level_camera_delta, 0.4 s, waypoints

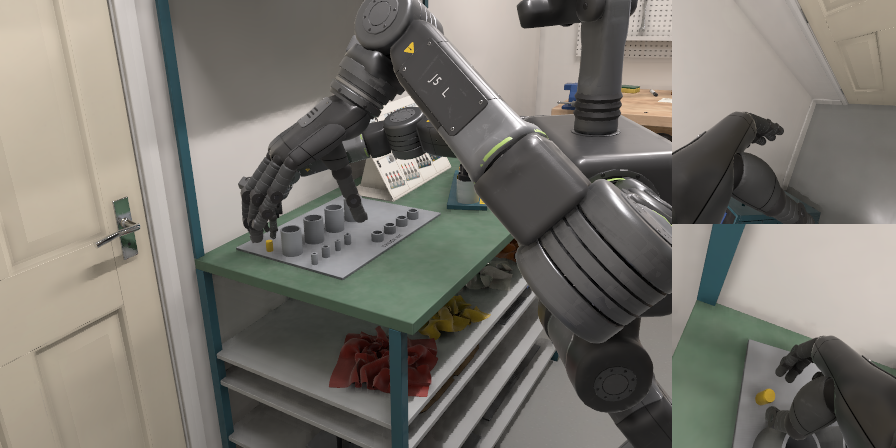R -211 603 1505, 0 100 0, -53 0 85, 38, tips 15 20 124, 24 73 125, 6 73 125, -10 40 66, -21 39 60. L -44 246 643, 0 100 0, 98 0 20, 96, tips 15 12 123, 21 -106 124, 4 -106 125, -13 -107 122, -28 -104 102. Base. Camera 668, -2 37 93, 100 5 0

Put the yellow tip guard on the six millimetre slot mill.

R500537499501499500500t500500500m500500500r500500500l500500500 L500500500 B500500500
